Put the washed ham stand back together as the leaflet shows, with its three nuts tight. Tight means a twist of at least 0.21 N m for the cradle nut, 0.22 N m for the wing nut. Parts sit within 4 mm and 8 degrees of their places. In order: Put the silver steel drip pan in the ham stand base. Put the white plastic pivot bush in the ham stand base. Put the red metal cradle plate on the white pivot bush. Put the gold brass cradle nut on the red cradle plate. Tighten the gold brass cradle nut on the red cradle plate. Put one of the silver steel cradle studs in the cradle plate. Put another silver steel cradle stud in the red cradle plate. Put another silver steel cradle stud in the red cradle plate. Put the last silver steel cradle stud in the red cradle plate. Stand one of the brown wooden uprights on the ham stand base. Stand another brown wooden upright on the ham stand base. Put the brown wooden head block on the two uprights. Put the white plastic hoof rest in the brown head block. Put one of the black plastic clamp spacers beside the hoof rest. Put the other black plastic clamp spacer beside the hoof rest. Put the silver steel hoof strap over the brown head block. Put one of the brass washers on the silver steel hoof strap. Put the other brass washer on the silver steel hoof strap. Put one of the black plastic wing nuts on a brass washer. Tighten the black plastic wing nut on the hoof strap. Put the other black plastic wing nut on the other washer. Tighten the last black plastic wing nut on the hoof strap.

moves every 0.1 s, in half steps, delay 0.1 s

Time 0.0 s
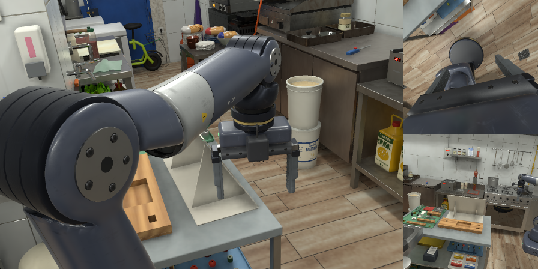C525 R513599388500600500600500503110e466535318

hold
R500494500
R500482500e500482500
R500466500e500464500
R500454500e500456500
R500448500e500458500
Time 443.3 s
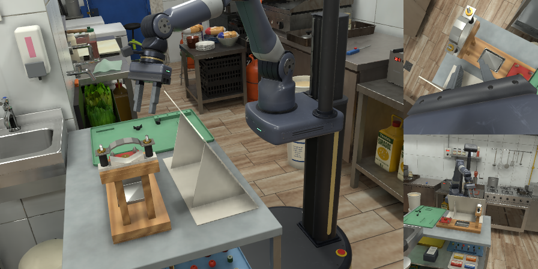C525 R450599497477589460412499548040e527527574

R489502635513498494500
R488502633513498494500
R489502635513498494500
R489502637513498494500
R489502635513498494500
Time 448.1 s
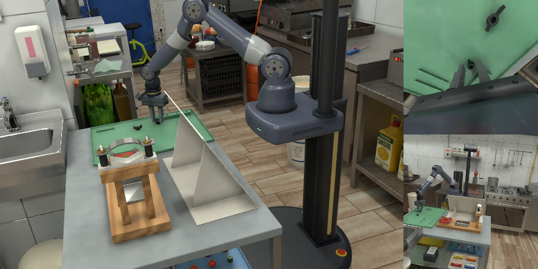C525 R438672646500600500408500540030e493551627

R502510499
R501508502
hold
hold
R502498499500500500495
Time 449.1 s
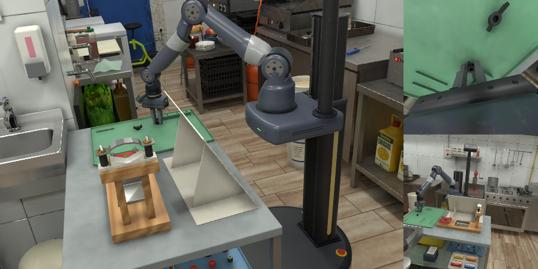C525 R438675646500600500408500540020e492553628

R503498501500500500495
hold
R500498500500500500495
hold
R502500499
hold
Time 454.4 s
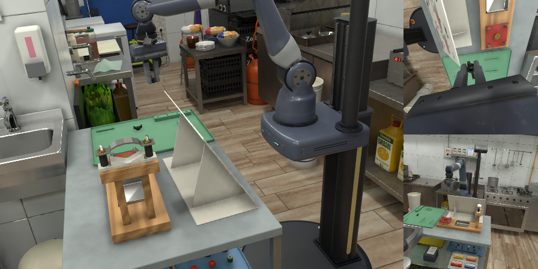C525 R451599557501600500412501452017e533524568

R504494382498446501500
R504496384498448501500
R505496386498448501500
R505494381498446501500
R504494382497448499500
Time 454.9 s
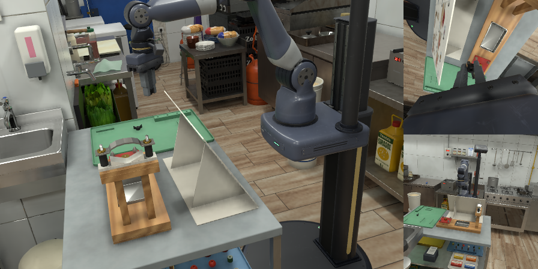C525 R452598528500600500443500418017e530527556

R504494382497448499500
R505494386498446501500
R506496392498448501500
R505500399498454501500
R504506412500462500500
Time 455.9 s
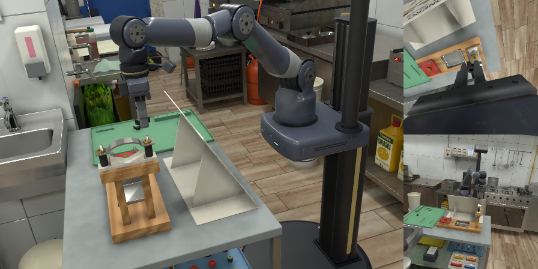C525 R453600474501600500523499403017e518550527

R501504497
R503500501500500500500
hold
hold
hold
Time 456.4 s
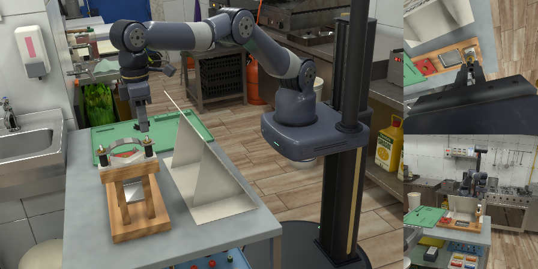C525 R453602472501600499527499404017e518551526

hold
R501498506
R501498508
hold
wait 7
R505498502
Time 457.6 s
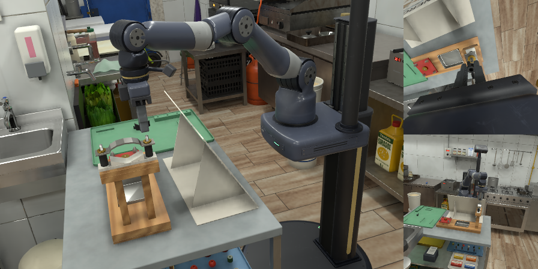C525 R453602472501600499527499404017e518551527

R508500503
R510500502
R509500500
hold
hold
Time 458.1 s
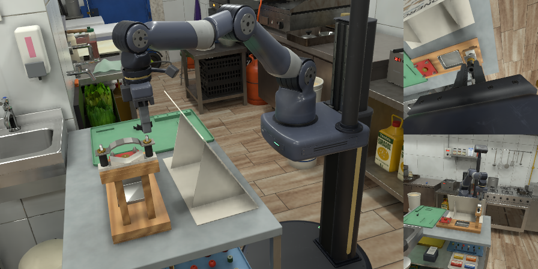C525 R454603472501600499527499404017e519549527

R502498504
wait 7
R502502504
R502506504
R501506502
R501508502
R502508504
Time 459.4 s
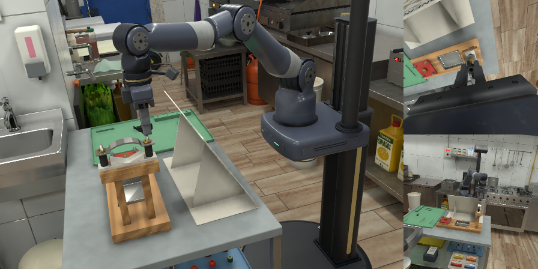C525 R454604472501600499527499404017e519549527

R502508504
R502508504
R502510504
R501510502
R501508502
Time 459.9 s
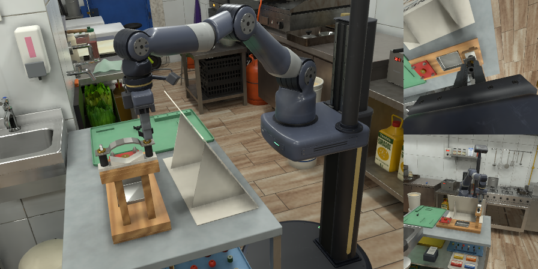C525 R454607472501600499527499404017e519549527

R502508504
R503510503
R502514504
R501498502500500500500
hold
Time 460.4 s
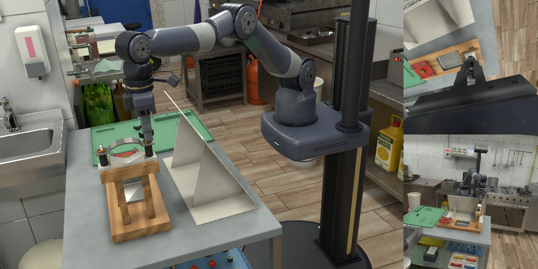C525 R455608472500600499527499404018e520549527

hold
hold
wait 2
R502498504500500500520
hold
hold
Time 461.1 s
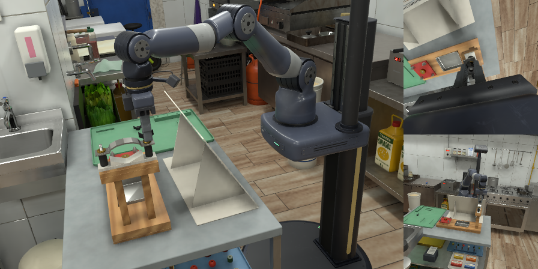C525 R454608472500600499527499404017e519549527

hold
hold
hold
R502496504
R502490504
R502482504
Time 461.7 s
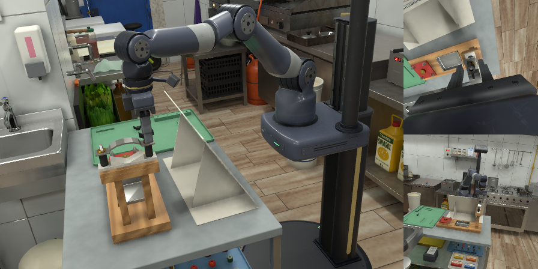C525 R454608472500600499527499404037e519549527

R502474504
R502468504
R501480502
R501498502
R501514502
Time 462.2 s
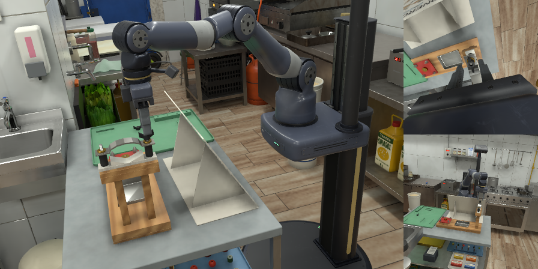C525 R454603472500600499527499404037e519549527

R501522502
R502522504
R502514504
R502506504
hold
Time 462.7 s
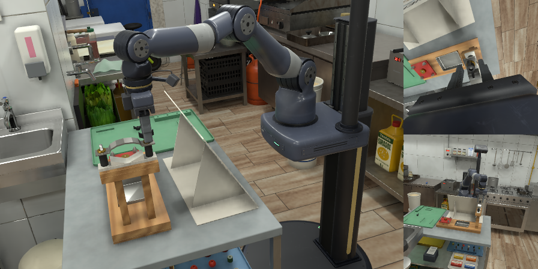C525 R454608472500600499527499404037e519549527

hold
R502498504500498500463
hold
hold
hold
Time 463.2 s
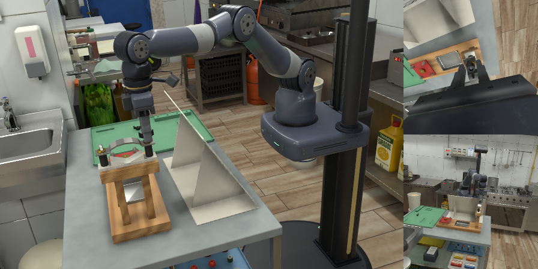C525 R454608472500600499528499404023e519550527

hold
hold
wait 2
R502496504500546500500
R502496504500590500500
R502496504500604500500
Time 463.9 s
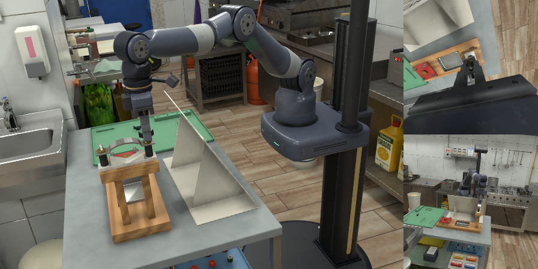C525 R454608472500600500514499401017e519550527

R502496504500606500500
R502496504500608500500
R503496503500604500500
R503496503500604500500
R502496504500606500500
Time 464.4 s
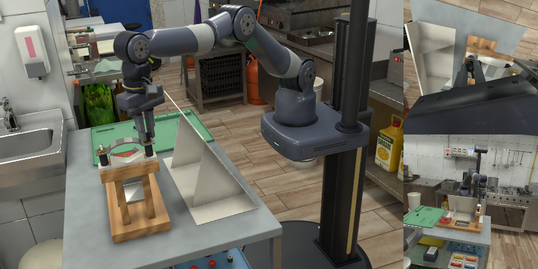C525 R454608472500600499424500435017e519549527

R502496504500606500500
R501498502500606500500
R501498502500606500500
R502496504500606500500
R502496505500604500500
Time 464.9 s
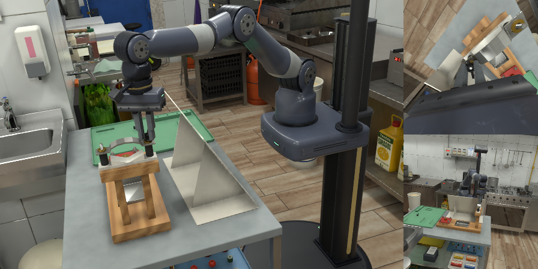C525 R454609471500600499405500530017e519550527

R502496504500604500500
R502496504500604500500
R501496502500608500500
R502496504500606500500
R502496504500604500500
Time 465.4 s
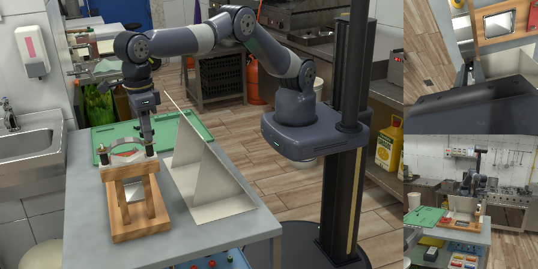C525 R454608472501600500475500597017e519550526

R503496503500606500500
R501496502500606500500
R501496502498606501500
R502496504498606501500
R503496503500608500500
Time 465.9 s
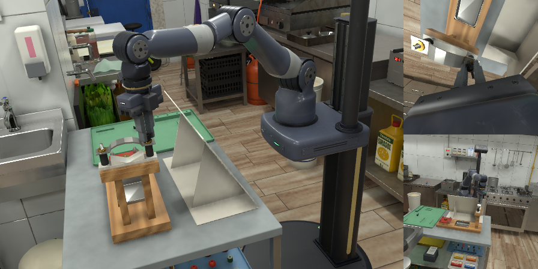C525 R454609471501600499568500574017e519550527

R502496504500606500500
R502496504500604500500
R502496504500604500500
R501496502500608500500
R501496502500600500500
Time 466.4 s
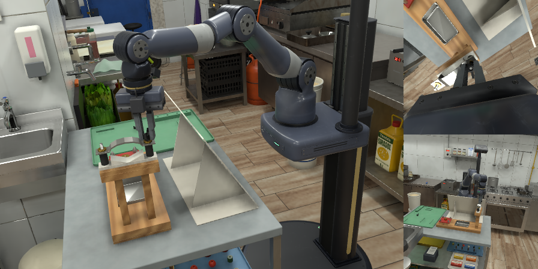C525 R454608472501600499598499482017e519550527

R502496504501560502500
R502496504501520502500
hold
hold
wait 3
R501494502
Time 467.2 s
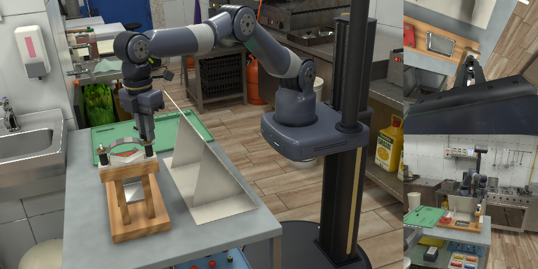C525 R454609472501600499579499439017e519550527

hold
hold
hold
R502496504498500501520
hold
R502496504
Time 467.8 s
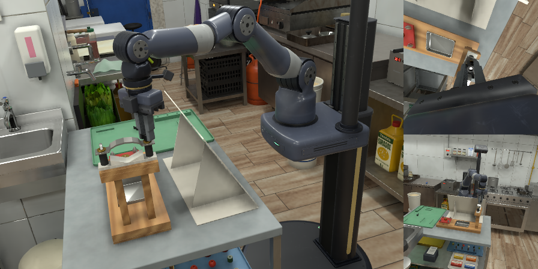C525 R454608471501600499579499439017e519550527

hold
hold
hold
R503486503500476500500
R503464503501432502500
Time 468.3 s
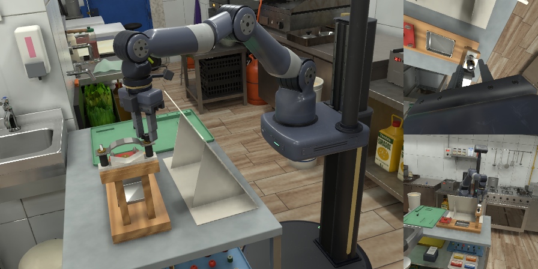C525 R454608472501600499579499439037e519549527

R502460504501400502500
R502478504500392500500
R502494504500390500500
R502498504500390500500
R502498504500390500500
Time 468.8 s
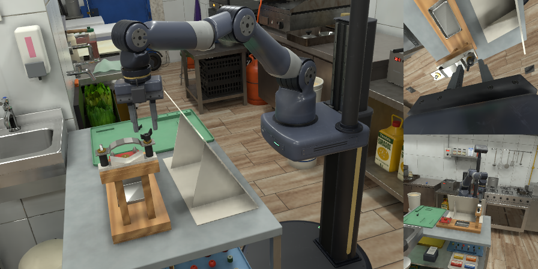C525 R454602471500600499598500521037e519550526

R502498504500392500500
R502498504500390500500
R502498504500390500500
R502498504500390500500
R503496503498390501500
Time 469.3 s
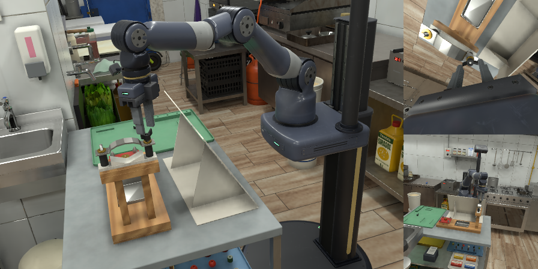C525 R454602472501600500541500591037e518551526

R503498503498390501500
R502498504500390500500
R502498504501392502500
R501498502501390502500
R502496504500392500500
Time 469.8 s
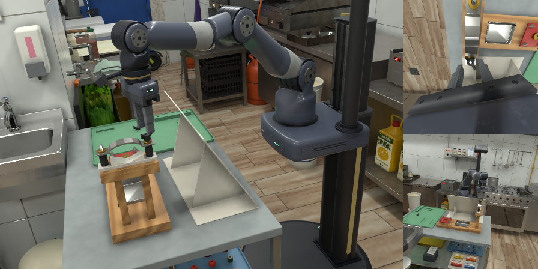C525 R454602472500600500433501574037e519550526

R502498504500390500500
R502498504500392500500
R503498503500390500500
R502498504500388500500
R502496504498390501500
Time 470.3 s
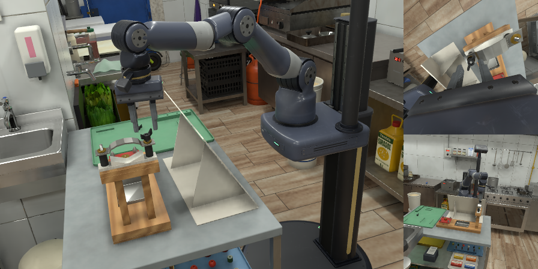C525 R454602472501600500402501480037e519550526

R501498502498390501500
R502498504501392502500
R502498504501390502500
R503496503498390501500
R502510504498392501500
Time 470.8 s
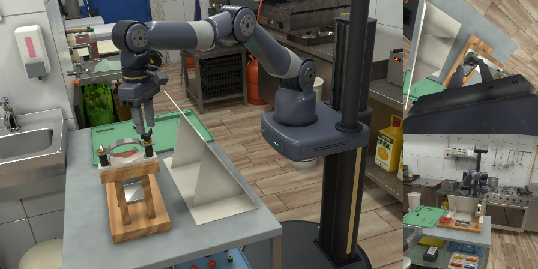C525 R454602472500600500469500405037e519550526

R502532504500388500500
R501536502500414500500
R501518502500460500500
R502500504499490503463
hold
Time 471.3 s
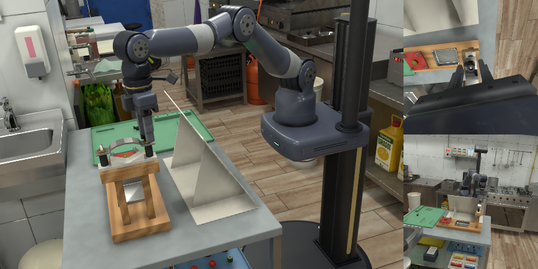C525 R454608471501600499545499411037e519550526

R502496504500500500500
R501500502
hold
hold
hold
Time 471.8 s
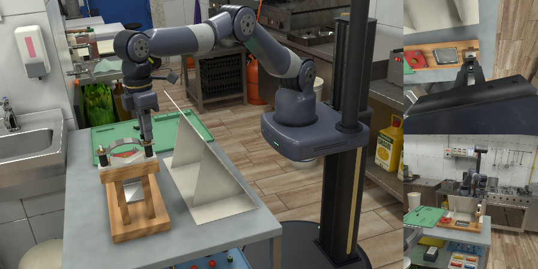C525 R454608471500600500547500412016e519550527

hold
R502500504500544500500
R502500504500588500500
R502500504500604500500
R502500504500604500500
R502500504500602500500
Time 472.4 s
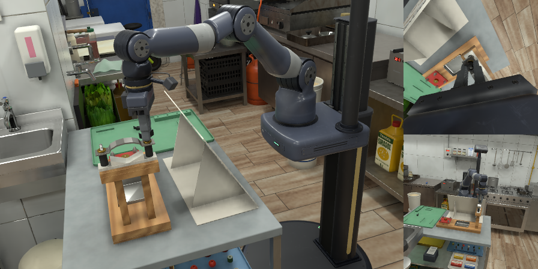C525 R454608472500600500487500401016e519549527

R502500504500602500500
R502500504500604500500
R502500504500604500500
R502500504500602500500
R502500504500600500500
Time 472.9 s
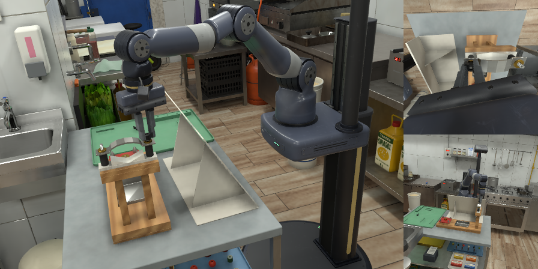C525 R454608472500600500415500447016e519549527

R500500504499602498500
R500500504499602498500
R501500502500602500500
R503500501500604500500
R502498504500600500500
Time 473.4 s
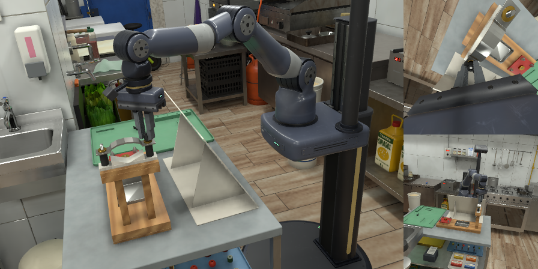C525 R454608472500600500409501541016e519550526

R502498504500602500500
R502498504500604500500
R502498504500602500500
R502498504500602500500
R502498504500600500500
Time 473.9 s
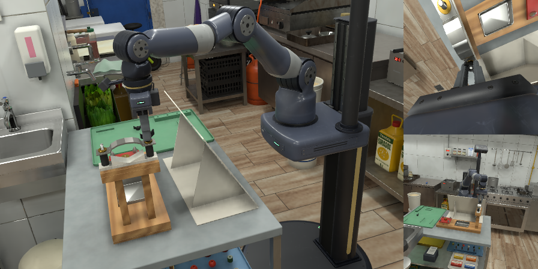C525 R454608472501600500492500600016e519550526

R503498503500604500500
R503498503500604500500
R502498504498602501500
R502498504498602501500
R502498504499602498500
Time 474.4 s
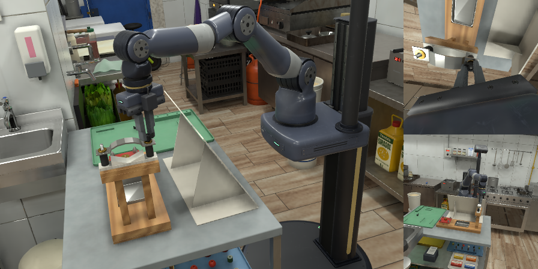C525 R454608472500600500572500570016e519550527

R501498502500604500500
R501498502500602500500
R503498503500598500500
R502498504500574500500
R502498504500548500500
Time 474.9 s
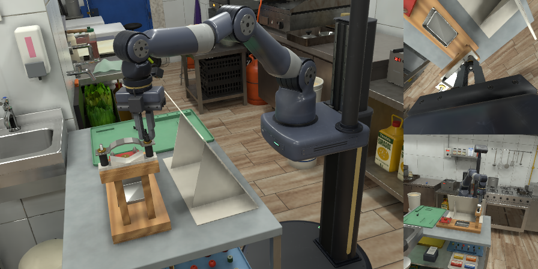C525 R454608472500600499597499475016e519550527

R502498504500536500500
R502498504500534500500
R502498504500534500500
R502498504500532500500
R502498504500518500500
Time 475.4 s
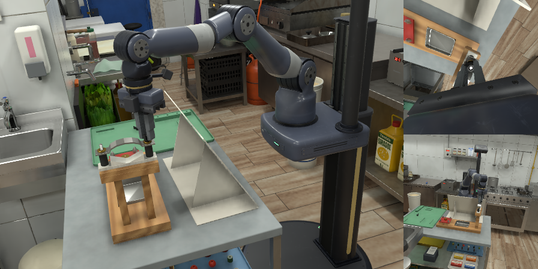C525 R454608472500600499584499445016e519550527

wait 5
R502500504
hold
hold
R501500502500500500521
hold
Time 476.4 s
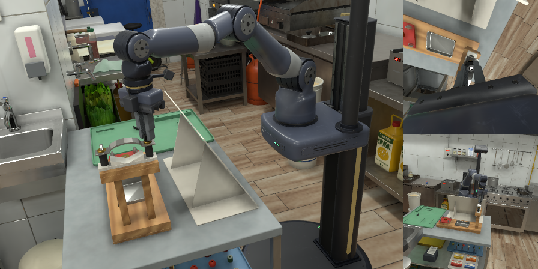C525 R454608472500600499579499439016e519549527

hold
hold
hold
hold
R502484504500476500500
R502462504500434500500
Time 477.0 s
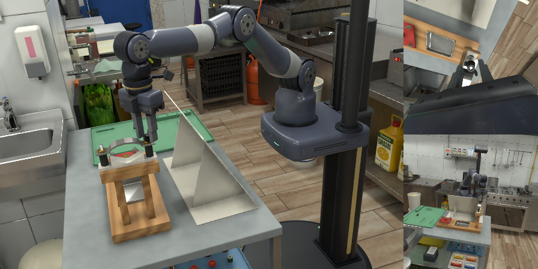C525 R454608471500600499579499439037e519550527

R502460504498406501500
R503480503498398501500
R502494504500394500500
R502498504500394500500
R502498504500394500500
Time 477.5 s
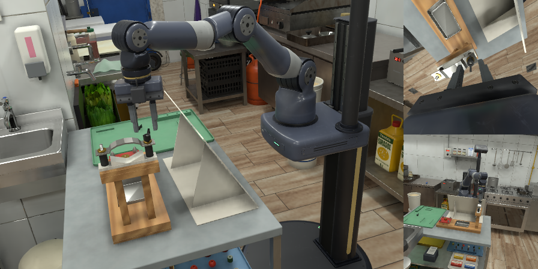C525 R454602471501600499600500507037e519550526

R502498504501396502500
R503498503501396502500
R503498503500394500500
R502498504500392500500
R502498504500394500500
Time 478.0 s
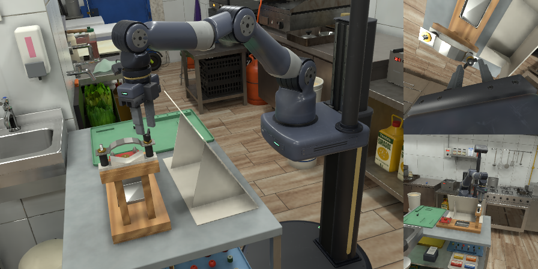C525 R454602471501600500538500593037e519550526

R502498504500396500500
R502498504500396500500
R502498504500394500500
R502498504500396500500
R502498504498394501500
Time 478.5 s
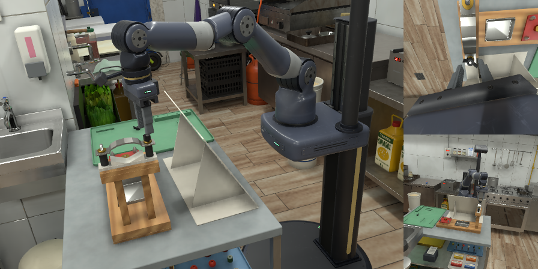C525 R454602472501600500442500582037e519550526

R502498504498394501500
R502508504500396500500
R501532502501396502500
R501536502501418502500
R503516503500462500500
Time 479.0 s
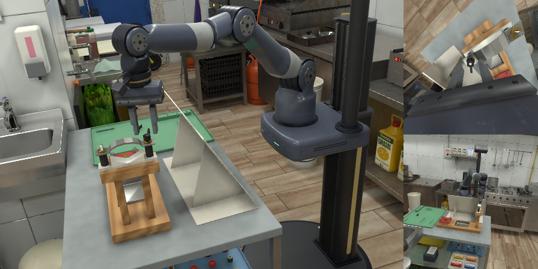C525 R454606472500600500400500494037e519550526

R503502503500490500463
R502502504
hold
hold
hold
